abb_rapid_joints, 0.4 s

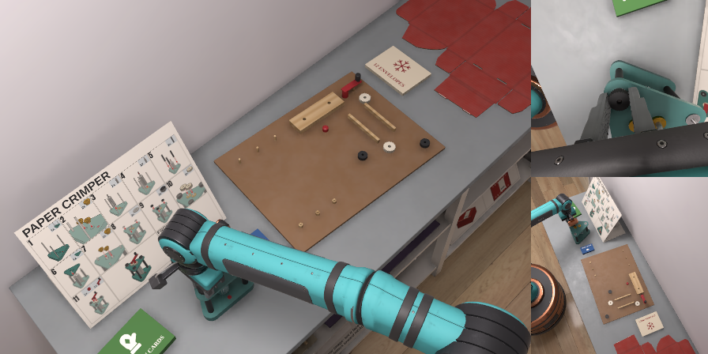R joints -42 -3 105 0 77 104, 484 378 138, 0 1 -100, 88 47 0, 25. Camera -152 376 1403, 55 -14 -82, -34 -94 -7
MoveAbsJ [-41.7,-2.6,104.9,0.2,77.3,103.9], vmax, fine, tool0;
g_MoveTo 24.9;

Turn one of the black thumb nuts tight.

MoveAbsJ [-41.7,-2.5,104.8,0.2,77.8,160.6], vmax, fine, tool0;
g_MoveTo 20.0;
